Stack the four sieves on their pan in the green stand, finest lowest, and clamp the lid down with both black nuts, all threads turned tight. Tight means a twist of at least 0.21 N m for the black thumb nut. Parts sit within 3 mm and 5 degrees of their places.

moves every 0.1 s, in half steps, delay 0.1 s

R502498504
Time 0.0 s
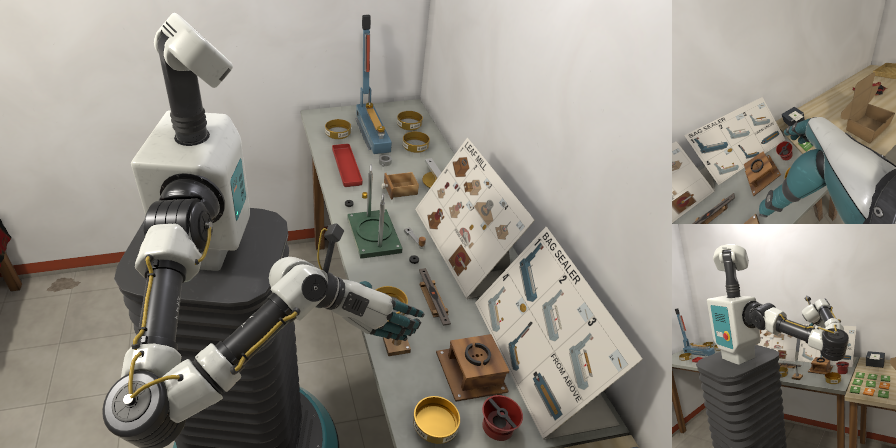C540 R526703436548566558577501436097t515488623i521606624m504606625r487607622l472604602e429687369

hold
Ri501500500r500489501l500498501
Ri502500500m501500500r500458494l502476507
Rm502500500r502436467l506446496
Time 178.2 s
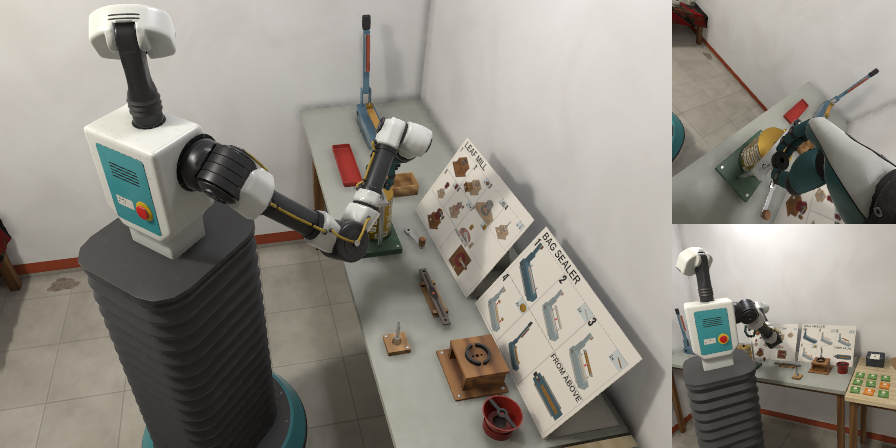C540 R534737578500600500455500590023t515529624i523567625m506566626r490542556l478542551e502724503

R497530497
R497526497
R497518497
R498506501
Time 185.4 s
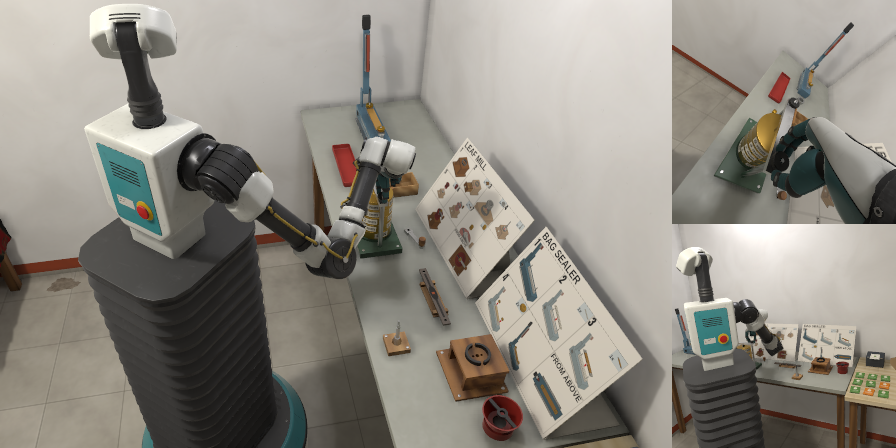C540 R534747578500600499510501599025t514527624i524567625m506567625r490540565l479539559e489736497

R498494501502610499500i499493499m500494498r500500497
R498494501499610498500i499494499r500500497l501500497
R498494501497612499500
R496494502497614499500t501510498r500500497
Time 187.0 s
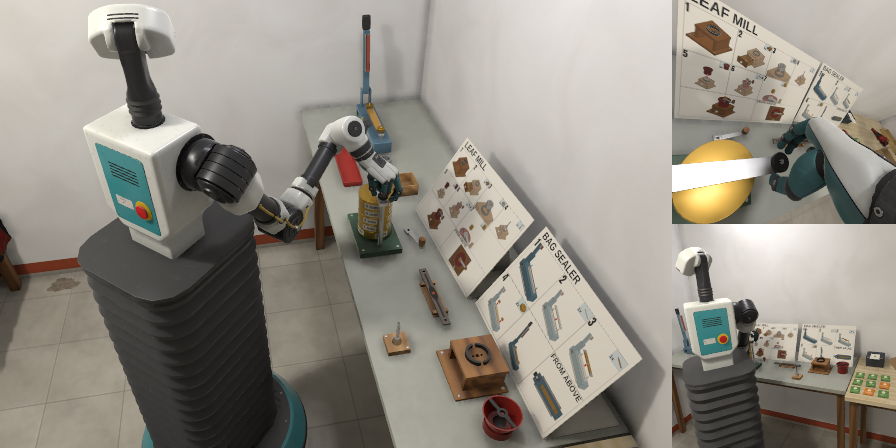C540 R534747578499600499597500474038t515521624i524573626m506573625r491540564l479539558e462738531

R497496497502380499500r500500502
R497496499499380498500
R498496501500386500500r500501501
R499496503502388499500
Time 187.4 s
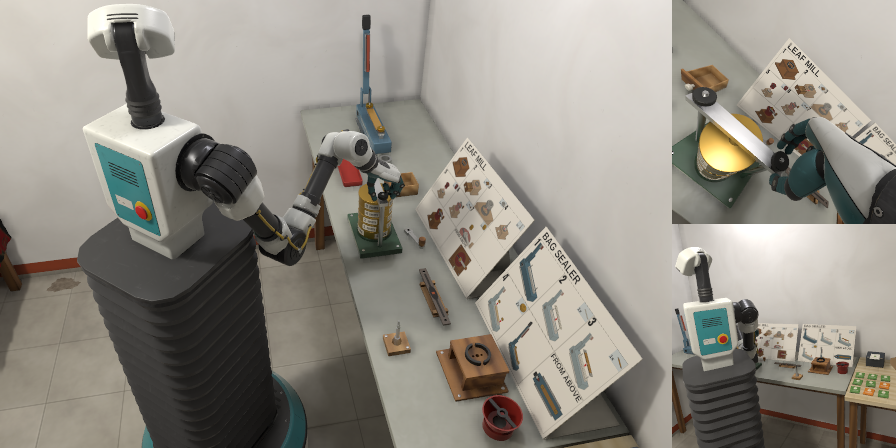C540 R534747578500600499586500550038t515521624i524573626m506573625r490540566l479539559e470742514

R496496502503392501500
R496496500501390502500t500505500i500494500m500495500
R496494500501388502500
R497494499501384502500t500505500i500494500m500495500
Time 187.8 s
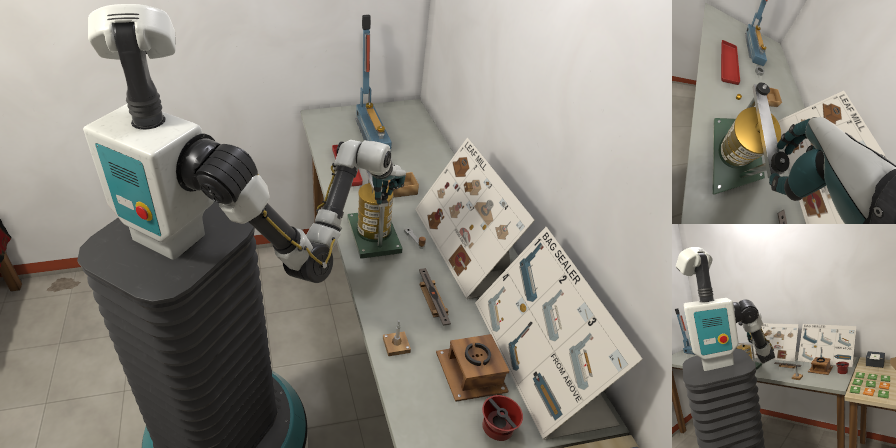C540 R534747578501600499530501595033t515523624i524571626m506571625r490540566l478539559e489736498

R498496501501382502500t500504500i500494500m500495500
R498494501502412504500t500504500i500494500m500495500
R498494501503496503500t500504500i500499500m500499500
R497496499501574502500t500504499i499498499m500500499
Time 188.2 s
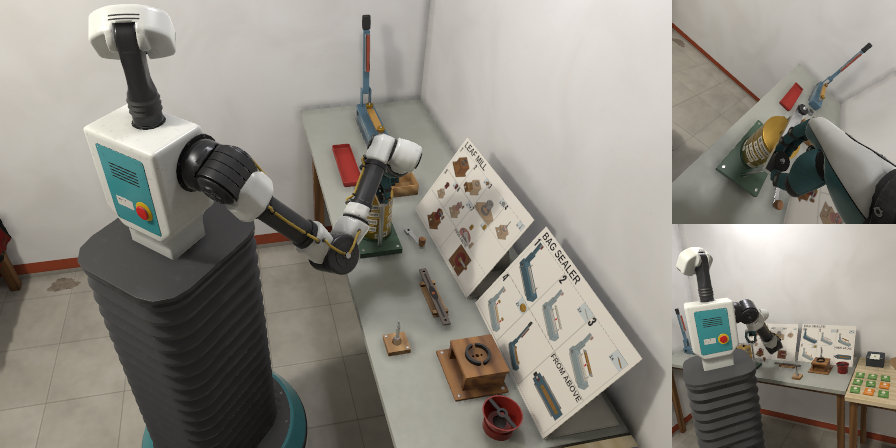C540 R534747578500600499466501594025t515526625i524565626m506566626r490540566l478539559e498729499

R497496497502610499500t500509498i499496499m500498499r500500498l500501498
R496496500502616499500t502511497i498492498m500495498r500500497l501500497
R496496502500612500500l501501497
R497496503499610498500t503511497i499490497m500493498r500500497l501501497
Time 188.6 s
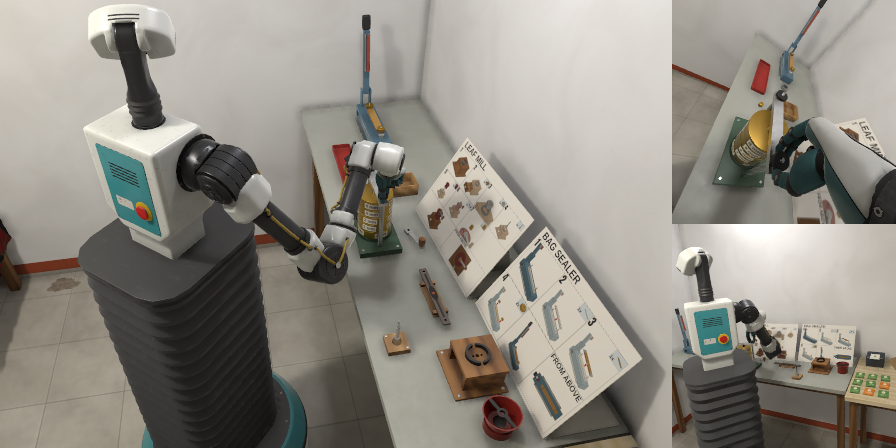C540 R534747578500600500535500594024t514528624i524566626m506566625r490540564l479539557e484739500

R499496503499610498500r500500497
R498496501497612499500i499492498l500500498
R497496499498614501500r500500497l500500498
R496494502497620499500t502511498i498494499m499496499
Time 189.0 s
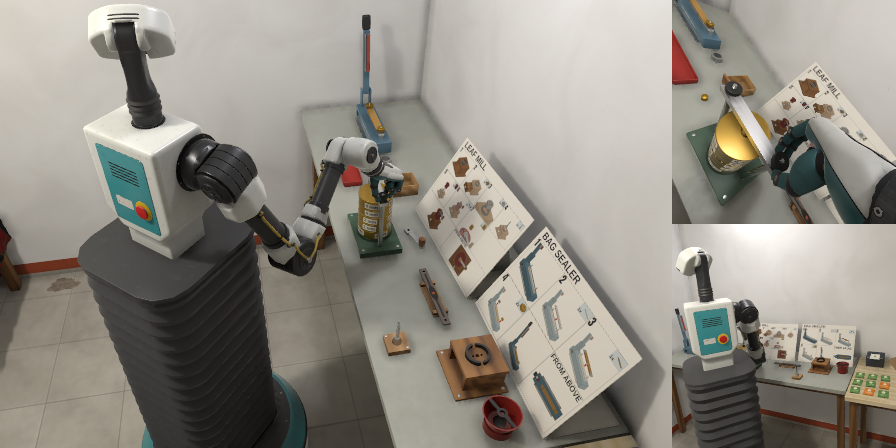C540 R534747578499600501589500546023t515527624i525565626m507565625r490540561l479540555e466742519

R496496502497622499500t501505499i499497499m500498499r500500499
R496496502497620499500t500499500i501500500m500501500r500500502l500500501
R498494501497556499500t500497500i501502500m501503500r500500502
R498494501497470499500t500496500i500504500m500504500
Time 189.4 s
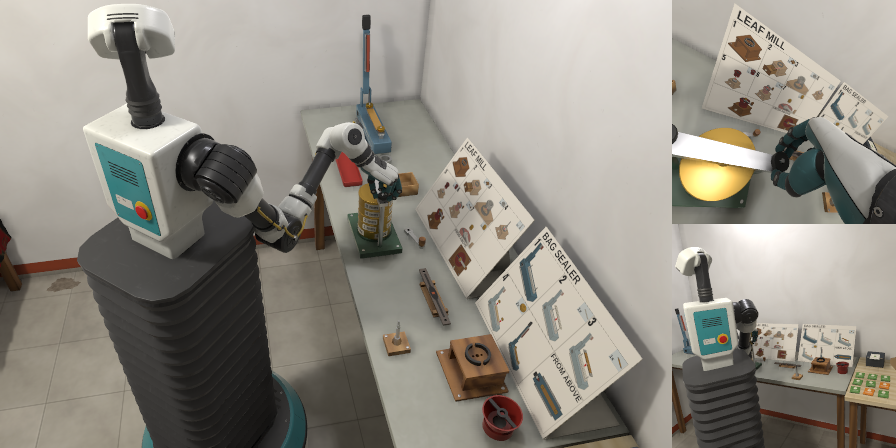C540 R534747578500600501595500470026t514526624i525566626m506566625r490540560l479540554e462736533

R497496499498404501500t501494500i499508500m500507500r500500502l500500502
R497496497500380500500l501499503
R497496497500380500500t501498500i499504500r500501503l501499504
R496496502500384500500m500501500r500500502
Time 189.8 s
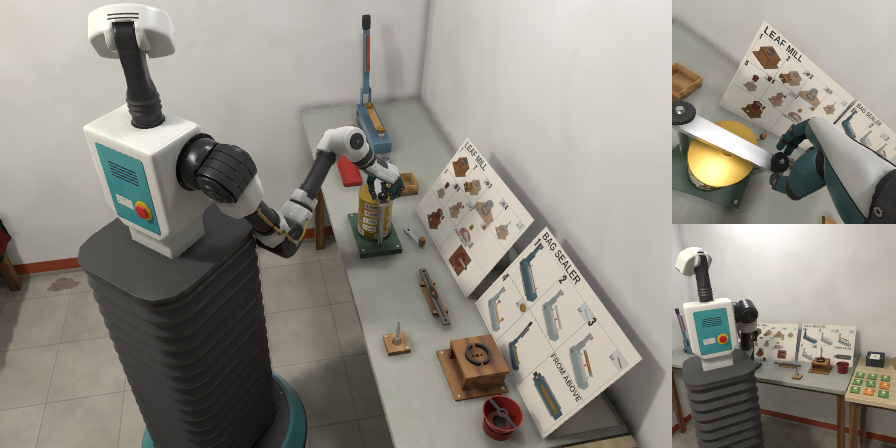C540 R534747578500600500596500529039t515520624i524573626m507573625r490540562l479540557e466742519

R496496502500388500500t500501500r500500502l500500502
R496496502500390500500r500500502
R496496502501390502500t500506500i500493499m500495500l500500501
R496498502501388502500t500505500
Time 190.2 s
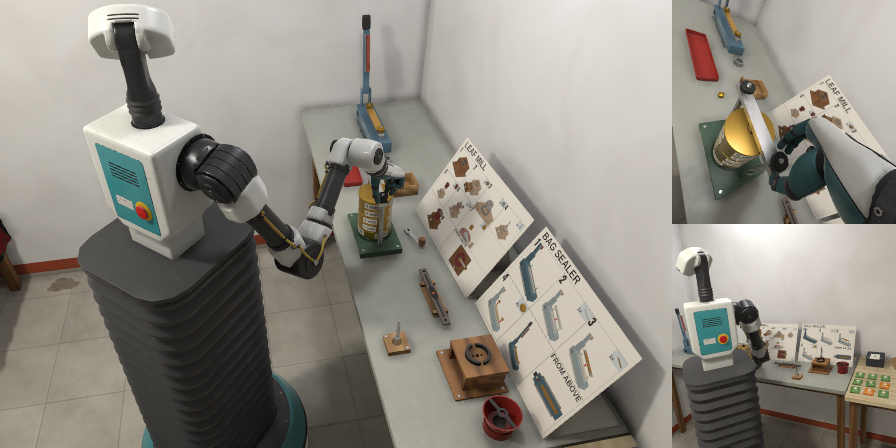C540 R534747578501600499551501586038t515521624i524573626m507573625r490540565l479539559e483739502

R496496500501384502500t500505500i500493500m500495500
R497496499502382504500t500504500i500495500m500495500
R498494501502398504500t500504500i500495500m500495500
R498496501501478502500t499500500i500498500m500499500
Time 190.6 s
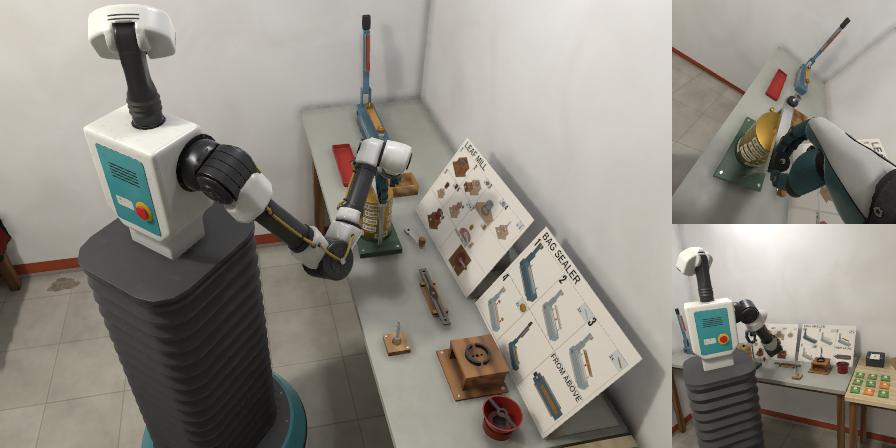C540 R533747578501600499476501597026t516526625i524566626m507567626r490541566l479539560e498729499

R498496501500560500500t499505499i499497499m500499499
R497496497502608499500t499510497i499495498m500498498r500500497l500500498
R497496499502616499500t501513497i499494498m499495498
R498496501502614499500t503511497l501500497
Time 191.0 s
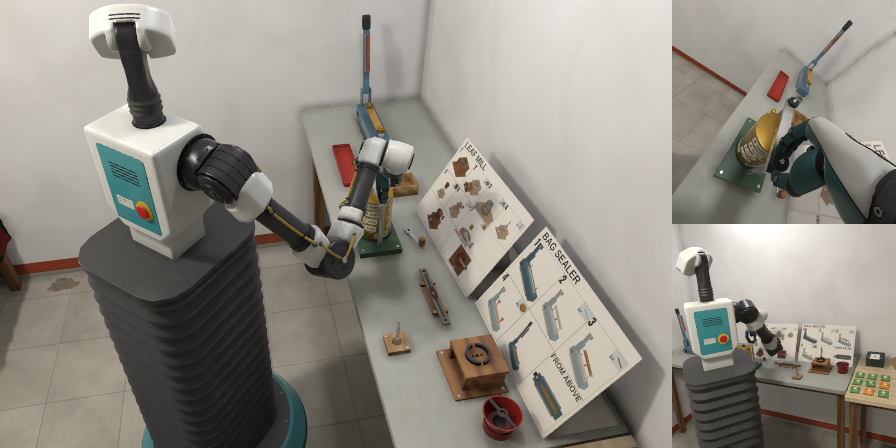C540 R534747578500600500513500599024t514528624i524566626m507567625r490541564l479539559e489736497

R499496503500610500500i499492498m500494498r500500497l501501497
R498496501499608498500
R498496501497610499500t502511497r500500497l500500498
R498494501497614499500r500500497l500500498
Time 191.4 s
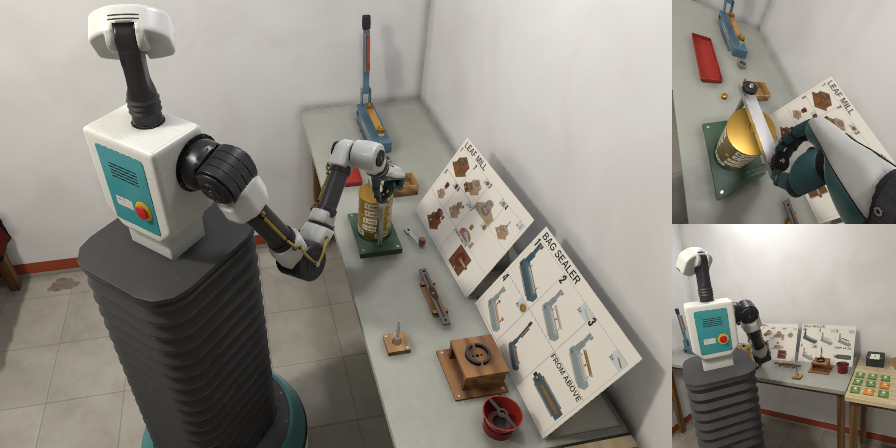C540 R534747578500600501576500564023t515527624i524565625m507565625r490541561l479540555e470743513

R496494502497618499500
R496496502497620499500t501506499i499497499m500498499r500500499
R498496501497622499500t501500500i500501500m499500500r500500502l500500501
R498494501497598499500t500498500i500502500m500502500r500500502
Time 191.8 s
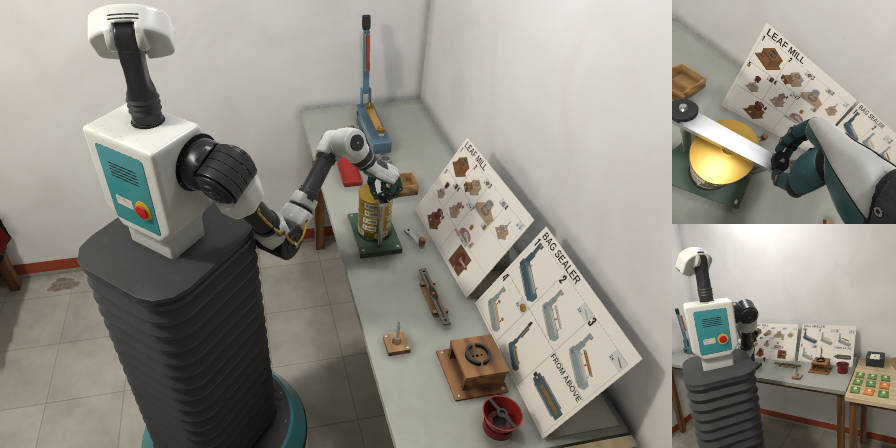C540 R534747578500600501600500491024t514527624i524565625m507565625r491540559l479540554e462738531

R498494501497556499500t501496500i500504500m500504500
Rt501495500i500508500m500507500r500500502l500500502
Rt501494500
R495496498t501497500i499504500r499501503l500500503
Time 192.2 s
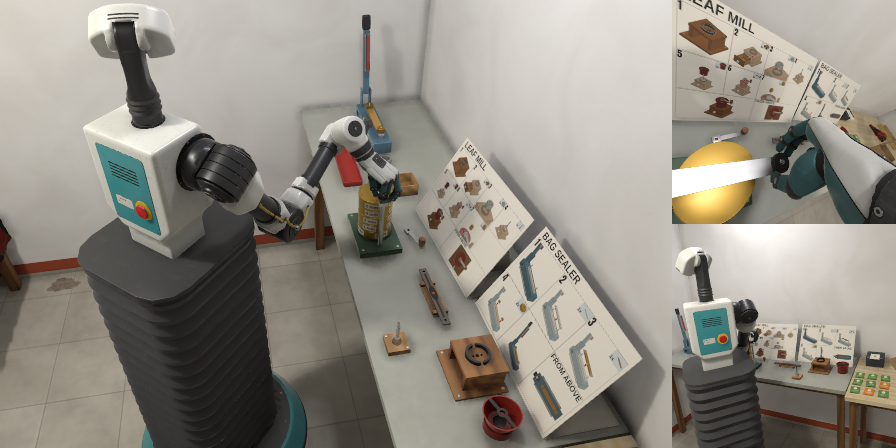C540 R534747578500600500591499458034t515522624i524571625m506571625r491540561l479540556e463735535

Rr499500503
R496496500500492500500t500501500
R498498501500454500500r500500502l500500501
R498500501501412502500r500500502
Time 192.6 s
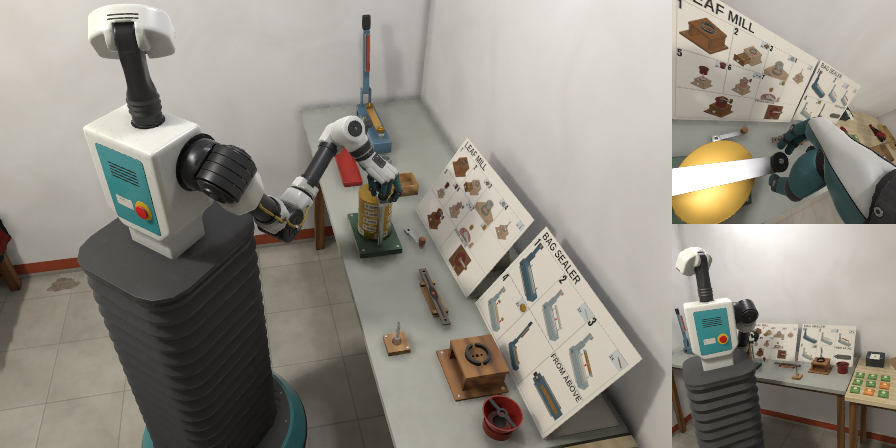C540 R534747578500600500592500461038t515520624i523573625m506573625r490540564l478540558e462736534

R497498497500384500500
R497496497502378499500l501499501
R497494499502380499500
R498496501502386499500
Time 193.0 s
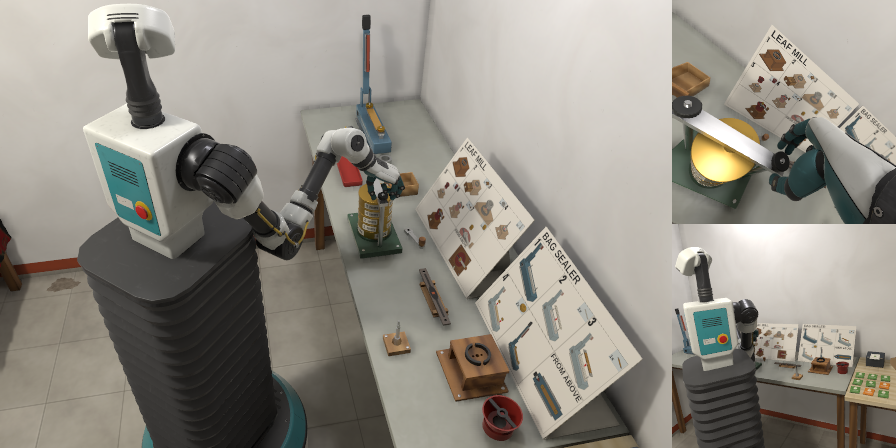C540 R534747578500600500594500535038t515521624i523573625m506573625r490540566l479539559e467742518

R498496501500390500500
R496496502500392500500
R496496500501390502500t500505500i500495500m500496500
R496496500501388502500
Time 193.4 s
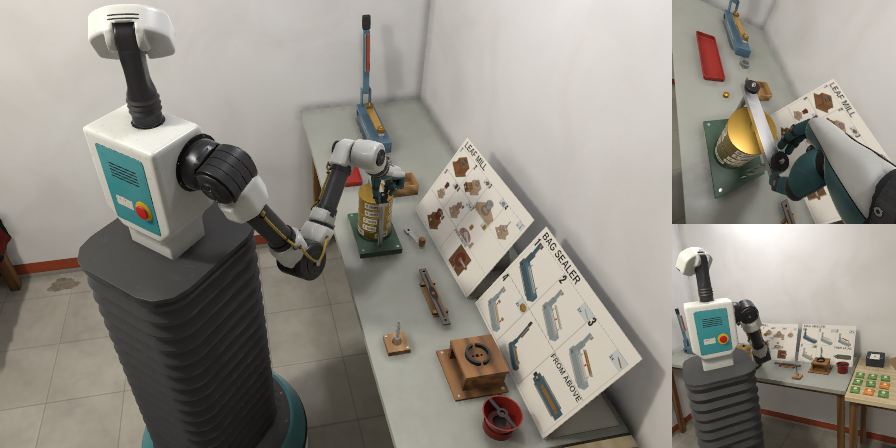C540 R534747578501600499546501589038t515521624i523573625m506573625r490540566l479539559e484739501

R497496499501384502500i500495500m500496500
R498494501502382504500t500504500i500495500m500496500
R499494503502420504500i500495500m500496500
R499494503503506501500t500504500i500495500m500496500
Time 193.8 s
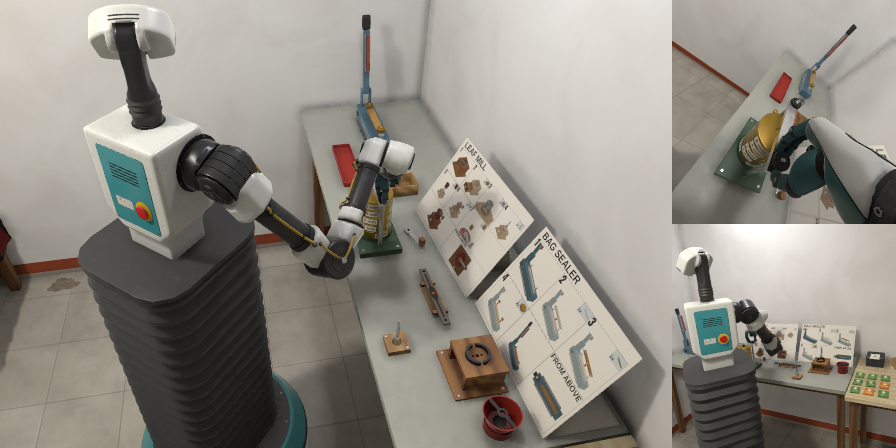C540 R533747578501600499471501596027t515526624i524567626m506568625r490540566l479539559e498729500

R497496499500580500500t500499500i500499500m500496500
R497496497502612499500m500496501
R497496499502614499500t501503499i500497499m500499500
R498498501500612500500t501508498i499494498m500497498r500500498l500500499
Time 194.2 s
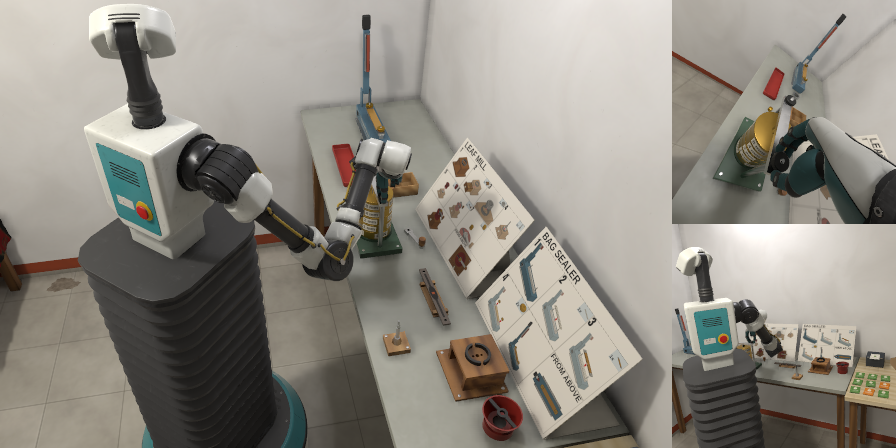C540 R534747578500600500518500598026t515525624i524566626m506566626r490540566l479539559e488737498

R498498501500610500500t501512497i499492498m500495497r500500497l500500497
R497496499500610500500t501513497m500494497l501500497
R497496499497610499500r500500497
R497496499497614499500r500500497l501501497
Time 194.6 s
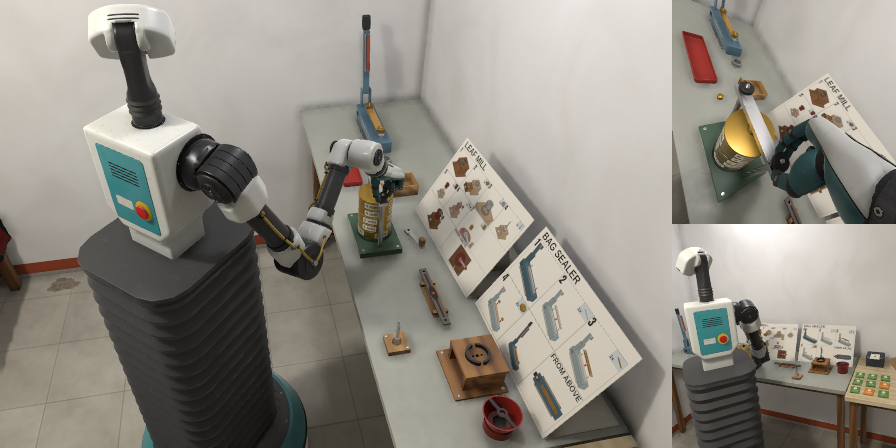C540 R534747578499600501580500560023t515527624i524565626m507565625r490540564l479539557e469743515

R497496499497620499500t501510498m500495498r500500498l500500498
R497496499497622499500t500504499i499498499m500498499r500501500l500500499
R497496499497616499500t500499500i500501500m500501500r500500502l500500502
R497496499497548499500t500497500i500503500m500503500l500500502
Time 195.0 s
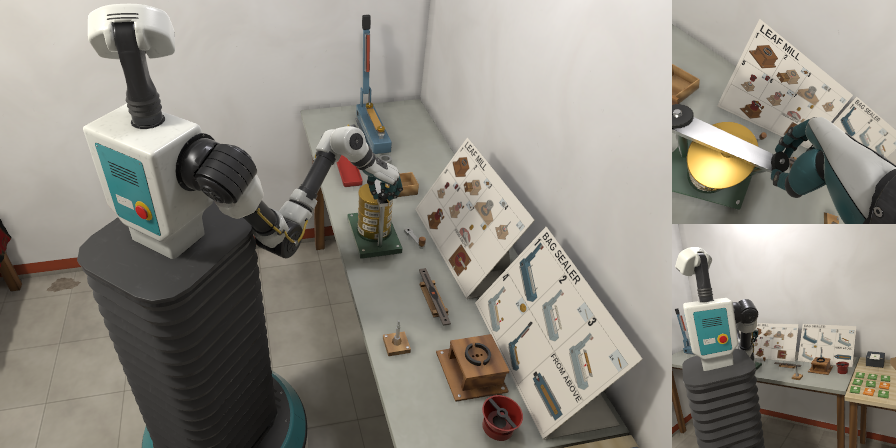C540 R534747578500600501599500485024t515526624i524565626m507566625r490540562l479539555e462737532

R497496499498460501500t500496500i500505500m500505500
R497496497500398500500t501494500i500508500m500507500r500500501l500500501
R497496497500380500500t500496500i500506500m500505500r500500502l500500502
R497496499500380500500t500498500
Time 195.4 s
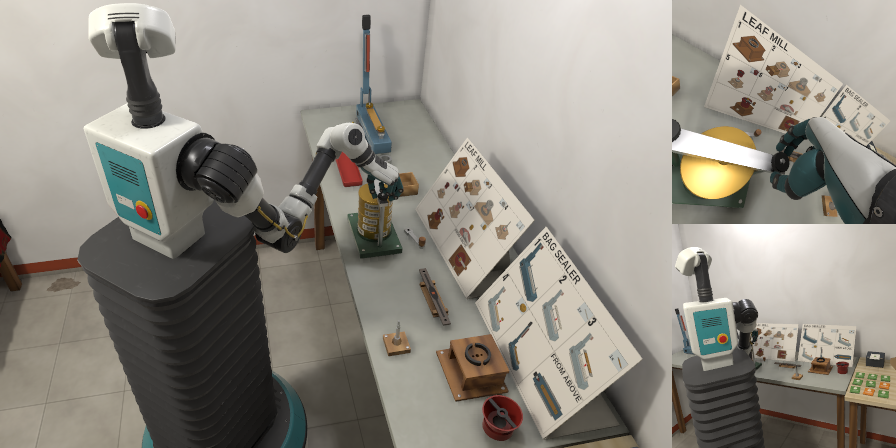C540 R534747578500600500599500510036t515521624i524572626m507572625r490540564l479539557e464741523

R497496503500382500500r500500502
R497496503502386499500l501500501
R496496502502390499500
R496496502503390501500t500505500i499494500m500495500
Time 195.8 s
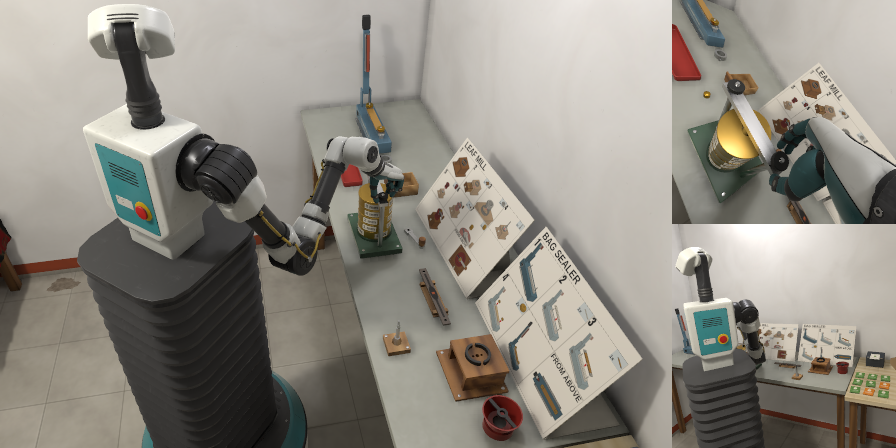C540 R534747578501600499564500577039t515520624i524573626m507573625r490540566l479539559e479741505

R496494500501388502500l500500501
R496494500501384502500i500494500
R496494502502380504500t500504500i500494500m500495500
R497494503503406503500i500499499m500495500
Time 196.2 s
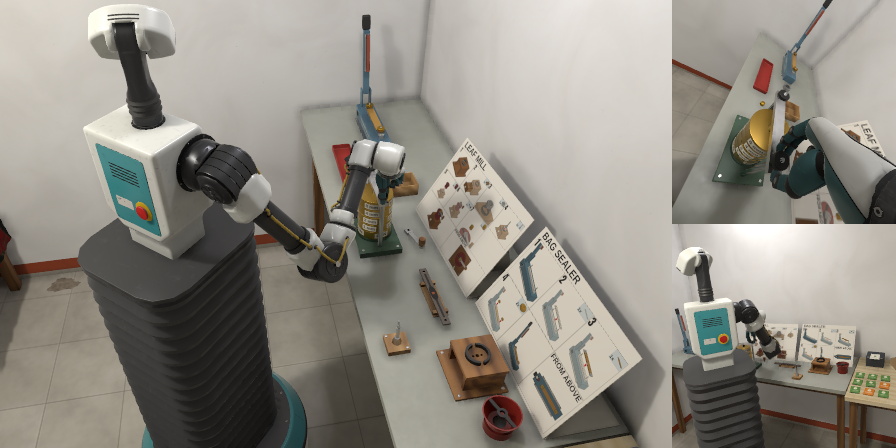C540 R534748578501600498493502600029t515525624i524568626m507568625r490540566l479539560e496731498

R496494502503488501500t500504500i500500499m499500500
R496496500502566499500t500501500i500496499m499500500
R495496498502610499500t500506499i499494500m500498499r500500499l500500499
R496494500503616501500t502509497i499492499m500495498r500500497l500500497
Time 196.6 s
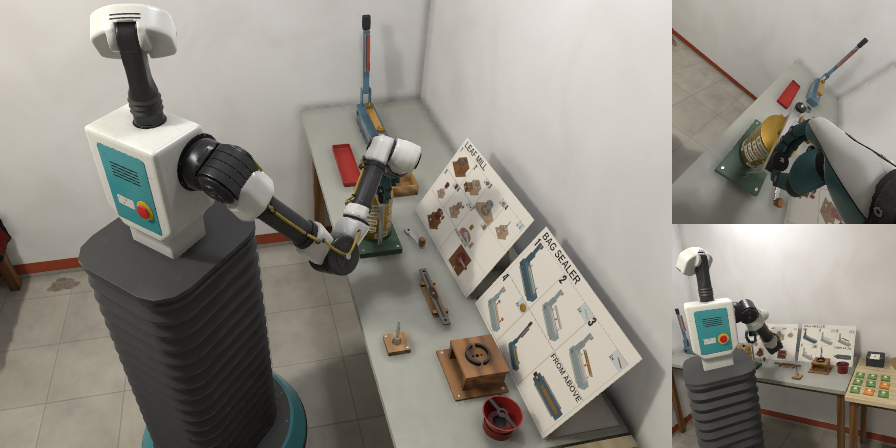C540 R534748578501600499495501600026t514526624i524566625m506567625r490540566l479539560e492734496

R496496502502612499500t502511497m500494498l501500497
R498496501500610500500t502511497i499492498m500493498r500500497
R498496501499610498500r500500497l501501497
R498496501497612499500t503511498
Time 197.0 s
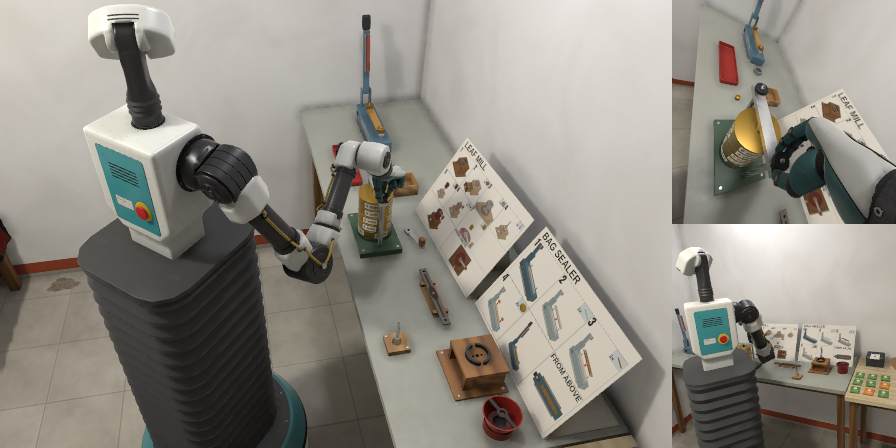C540 R534747578499600501565500576023t514527624i524565626m506565625r490540563l479539557e474742509

R498496501497614499500r500500497
R497496499497618499500m499495498l500500498
R497496499497620499500t501506499i499497499m500498499r500500499l500500499
R496496502497622499500t499500500i500501500m500501500r500500501l500500501
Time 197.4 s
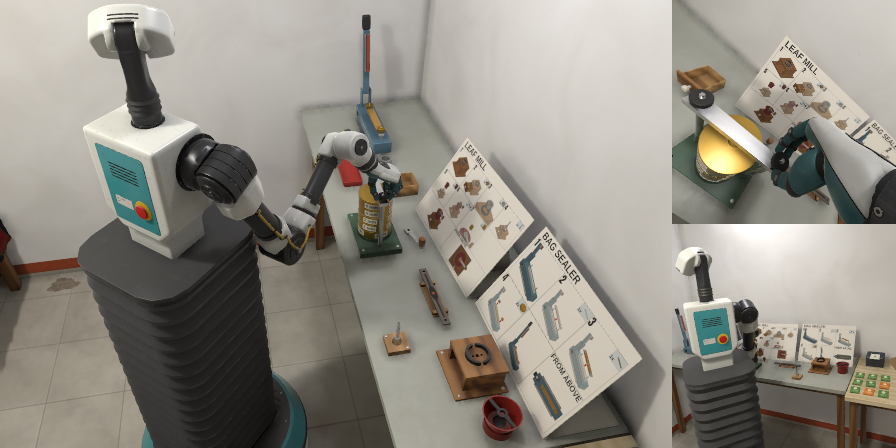C540 R534747578499600500600501509023t515527624i524564626m506565625r490540560l479540554e462740527

R496496502499594498500t499498500i500502500m501503500
R497494499499550498500t500496500i500504500m500504500
R497496497t501493500i500509500m500507500r500500502l500500502
Rl500499502
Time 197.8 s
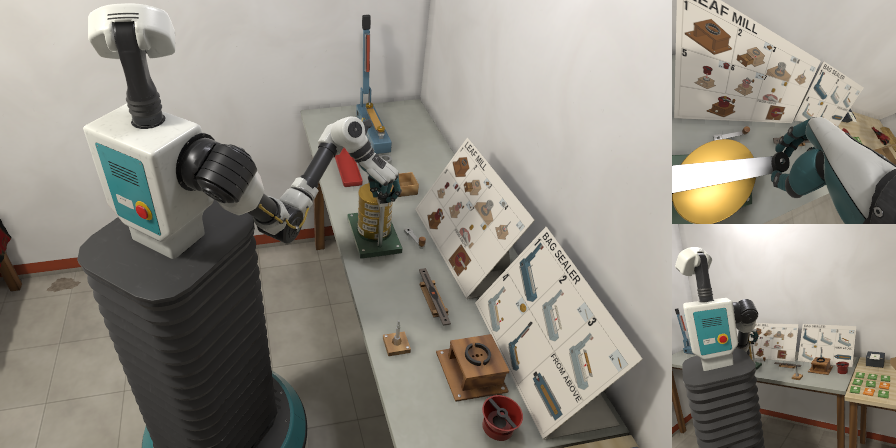C540 R534747578500600500591500458030t514524624i524567626m507568625r490540561l479540555e463735535

R496496500500500500500t501498500i499504500m500503500r500500502l500499503
Rr500500502
R498498501500490500500r500500502
R498500501500450500500r500500502l500500502
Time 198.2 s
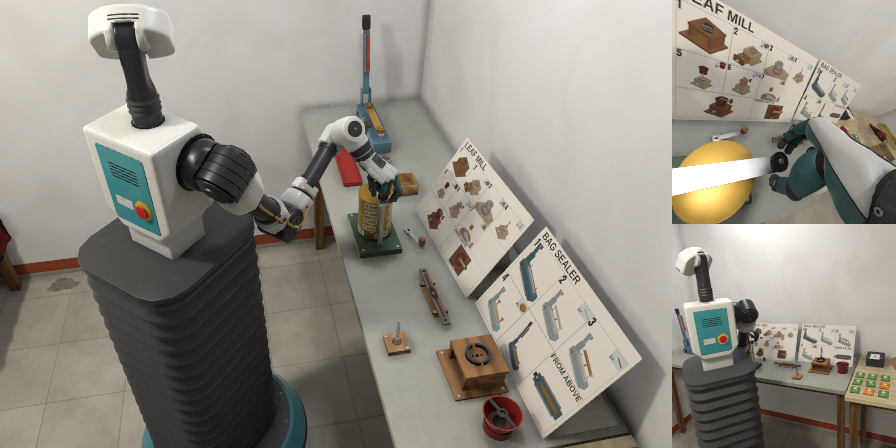C540 R533747578500600500591500458038t515520624i524573626m507573625r491540564l479539558e463735535

R497500499500408500500
R497496497500384500500r500500502
R497494497500380500500
R497494499502380499500
